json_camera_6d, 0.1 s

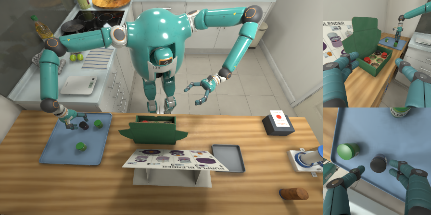R -501 97 905, 14 46 88, -85 51 -12, 55, tips 0 -37 145, 12 36 146, -12 35 146. L 170 -66 824, -83 55 -8, -52 -72 46, 84, tips 0 51 145, 12 -50 146, -12 -50 147. Base. Camera 882, -1 -53 -85
{"right": {"position": [-0.501, 0.097, 0.905], "rotation": [0.506, 0.729, -0.461, -0.851, 0.511, -0.125], "gripper": 0.055, "thumb": [0.000, -0.037, 0.145], "index": [0.012, 0.036, 0.146], "middle": [-0.012, 0.035, 0.146]}, "left": {"position": [0.170, -0.066, 0.824], "rotation": [-0.191, -0.421, -0.886, -0.524, -0.720, 0.455], "gripper": 0.084, "thumb": [0.000, 0.051, 0.145], "index": [0.012, -0.050, 0.146], "middle": [-0.012, -0.050, 0.147]}, "base": [0.000, 0.000, 0.000]}

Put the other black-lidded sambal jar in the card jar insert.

{"right": {"position": [-0.500, 0.106, 0.920], "rotation": [0.505, 0.729, -0.463, -0.851, 0.509, -0.127], "gripper": 0.056, "thumb": [0.000, -0.037, 0.145], "index": [0.012, 0.036, 0.146], "middle": [-0.012, 0.036, 0.146]}, "left": {"position": [0.170, -0.066, 0.824], "rotation": [-0.191, -0.423, -0.886, -0.523, -0.719, 0.456], "gripper": 0.084, "thumb": [0.000, 0.051, 0.145], "index": [0.012, -0.050, 0.146], "middle": [-0.012, -0.050, 0.147]}, "base": [0.000, 0.000, 0.000]}
